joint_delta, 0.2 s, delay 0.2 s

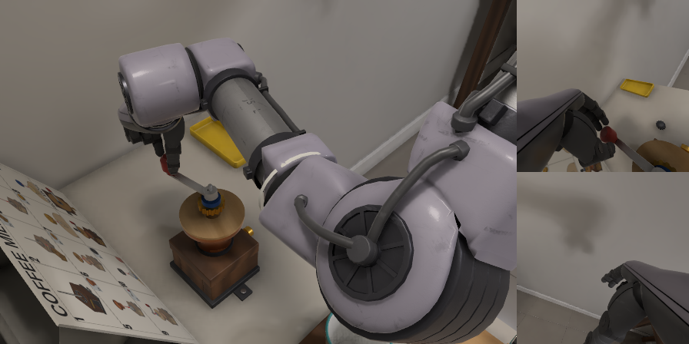R joints -43 117 121 20 -28 99, 487 -386 1170, 0 0 -100, 100 0 0, 96, tips 15 -12 123, 26 105 124, 5 106 125, -16 106 122, -40 102 103. L joints -12 41 102 42 -51 -4, 429 453 968, -1 0 -100, -98 18 1, 29, tips 15 -25 124, 22 -69 125, 5 -68 125, -12 -43 56, -28 -40 51. Torso joints 725. Base. Camera -80 621 1455, 60 -38 -70, -52 -85 2

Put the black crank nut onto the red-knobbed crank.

L498501512492493513510t500504501i500496500m500494500r500503508l500502507 B500500500
